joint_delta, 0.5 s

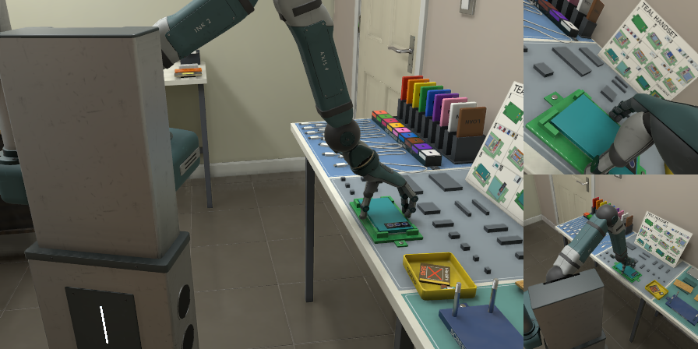R joints 68 48 114 -20 3, 273 -494 26, 3 0 -100, 33 -94 1, 88, tips 15 -5 125, 22 98 126, 4 98 126. Torso joints 678. Base. Camera -829 -454 573, 90 21 -38, 21 -98 -3

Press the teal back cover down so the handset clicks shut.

R500503499498500492t500504500i499496500m500496500
